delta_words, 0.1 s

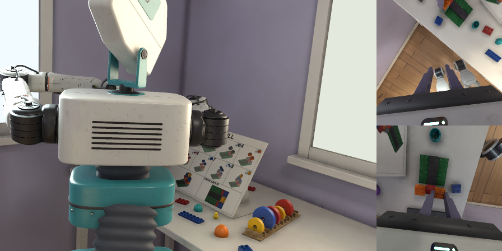R -189 532 1578, 0 100 0, -75 0 -66, 31. L -251 408 1339, 0 100 0, 100 0 -4, 41. Base. Camera 584, 1 19 98, 100 -7 0

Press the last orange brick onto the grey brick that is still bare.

R left 1 down 4 tipaway 0 close 10 L right 0 tipaway 0 B500500500
